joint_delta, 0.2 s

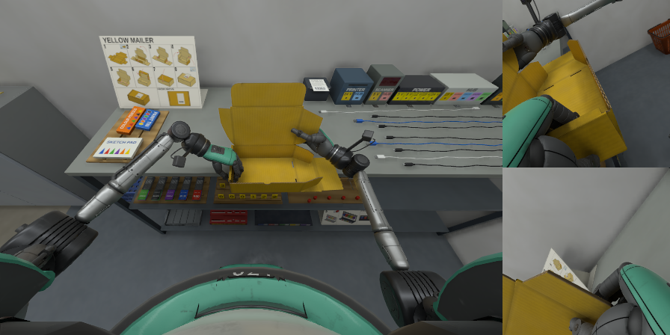R joints 10 18 -1 85 114 -51 8, 530 -142 985, 5 98 19, 100 -4 -8, 0, tips 21 40 122, 17 52 124, 5 53 124, -13 54 121, -27 54 109. L joints 33 33 -39 93 86 -77 -52, 412 67 875, -18 -16 -97, -6 99 -15, 4, tips 16 -38 123, 21 -57 125, 4 -57 124, -12 -59 121, -27 -60 109. Torso joints 314. Base. Head 0 50. Camera 99 0 1361, 60 0 -80, 0 -100 0

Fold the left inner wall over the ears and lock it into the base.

R501501495489495498501500t497524488i502486493m500494497r501496498l499499500 L518475495437524470503496t502481493i499509497m500504499r500502499l499502500 B500500500 E501500
